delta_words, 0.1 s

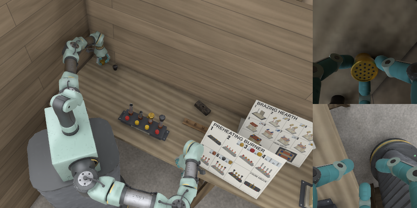R 270 1242 473, -1 100 0, -94 -1 -34, 36, tips 0 -26 146, 23 13 146, -23 13 147. L -272 1353 1338, 5 100 9, -57 -5 82, 33, tips 0 24 147, 22 -13 146, -21 -12 147. Base. Camera 2232, 8 81 58, 99 -10 0

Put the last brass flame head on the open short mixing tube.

R right 0 tipaway 0 open 1t500500500i500500500m500500500 L right 0 close 15t500492497i490507496m510506496 B500500500
